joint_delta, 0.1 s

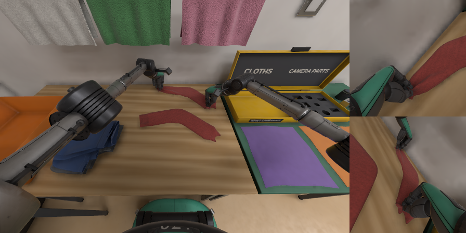R joints 64 47 -62 88 64 -54 6, 606 -187 16, -1 0 -100, 87 50 -1, 0, tips 15 42 125, 22 51 126, 4 51 125, -13 47 122, -28 49 109. L joints 83 -2 -53 16 50 -46 -1, 755 88 17, 1 1 -100, -97 26 0, 0, tips 14 -38 125, 21 -52 126, 3 -51 126, -13 -47 122, -28 -49 110. Torso joints 217. Base. Head 0 41. Camera 149 0 462, 64 0 -77, 0 -100 0

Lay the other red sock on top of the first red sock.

R503508502517498491503500t502520492i498489496m500495497r500500500l500500500 L463570482654470448578500t503478491i499512495m501505498r500499499l500500500 B500500500
